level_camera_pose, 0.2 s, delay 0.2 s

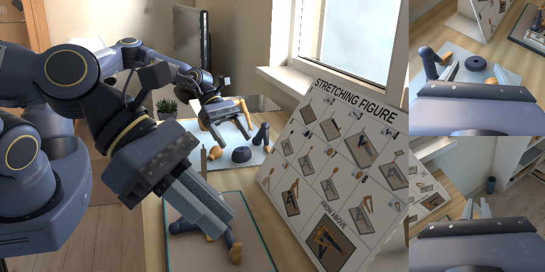R 10 232 332, 72 61 -32, -41 1 -91, 17. L 80 399 954, 46 63 -63, -81 0 -59, 83. Base. Camera 462, -1 38 93, 100 2 0
R503558333572561468459501409017 L520600488546563437419500441083 B500500500

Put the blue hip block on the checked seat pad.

L524608484547563439421500439083
